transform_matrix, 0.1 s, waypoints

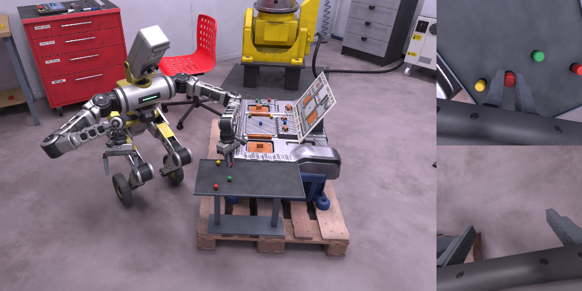R 388 -283 613, 39 -23 -89, -50 -87 0, 110. L 535 187 540, 14 2 -99, 19 -98 1, 17. Base. Camera 1522 -571 1505, -67 47 -57, 58 82 -1
right matrix: 0.774 -0.499 0.390 0.388 -0.444 -0.867 -0.227 -0.283 0.451 0.003 -0.892 0.613; gripper: 0.110
left matrix: 0.972 0.191 0.135 0.535 0.190 -0.982 0.019 0.187 0.136 0.008 -0.991 0.540; gripper: 0.017
base: 0.000 0.000 0.000

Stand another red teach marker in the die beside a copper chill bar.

right matrix: 0.773 -0.498 0.392 0.388 -0.444 -0.867 -0.226 -0.283 0.452 0.001 -0.892 0.613
left matrix: 0.972 0.191 0.135 0.522 0.191 -0.982 0.019 0.221 0.137 0.008 -0.991 0.549; gripper: 0.000
